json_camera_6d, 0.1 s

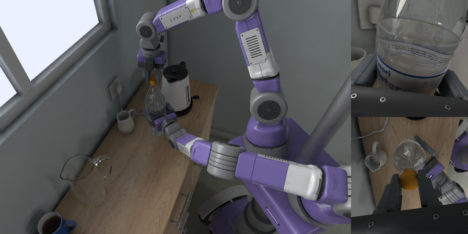R -87 -147 989, 0 67 74, 99 11 -10, 30. L -92 -40 1123, -49 -57 66, 87 -37 32, 90. Camera 951, 0 -67 -74
{"right": {"position": [-0.087, -0.147, 0.989], "rotation": [0.149, -0.735, 0.662, 0.989, 0.111, -0.099], "gripper": 0.030}, "left": {"position": [-0.092, -0.040, 1.123], "rotation": [-0.055, -0.733, -0.679, 0.872, -0.365, 0.324], "gripper": 0.090}}

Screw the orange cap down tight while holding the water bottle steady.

{"right": {"position": [-0.088, -0.146, 0.990], "rotation": [0.455, -0.662, 0.596, 0.891, 0.338, -0.304], "gripper": 0.000}, "left": {"position": [-0.092, -0.040, 1.123], "rotation": [-0.055, -0.732, -0.679, 0.868, -0.372, 0.331], "gripper": 0.080}}
